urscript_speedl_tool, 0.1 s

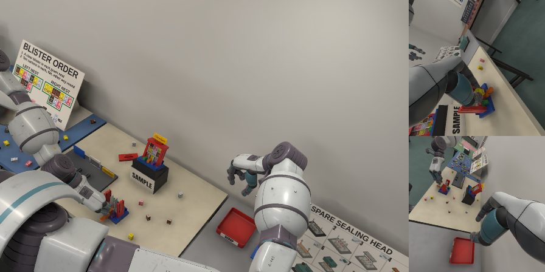R 281 945 840, 1 100 1, -67 0 74, 21, tips 21 29 153, 22 87 155, 9 54 93. L -186 1205 876, 33 88 34, -82 9 56, 4, tips 22 -39 153, 24 -72 155, 9 -56 79. Base. Camera 1274, 11 66 75, 99 -17 0

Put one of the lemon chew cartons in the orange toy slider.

speedl(in_tool([0.000, 0.000, 0.000, 0.00, 0.00, 0.00]), a=5) # right
rq_move(211) # right
set_thumb([0.000, 0.000, 0.000]) # right
set_index([0.000, 0.000, 0.000]) # right
set_middle([0.000, 0.000, 0.000]) # right
speedl(in_tool([0.004, 0.001, 0.007, 0.00, 0.00, 0.00]), a=5) # left
rq_move(255) # left
set_thumb([0.000, 0.000, 0.000]) # left
set_index([0.000, 0.000, 0.000]) # left
set_middle([0.000, 0.000, 0.000]) # left
set_base([0.000, 0.000, 0.00])
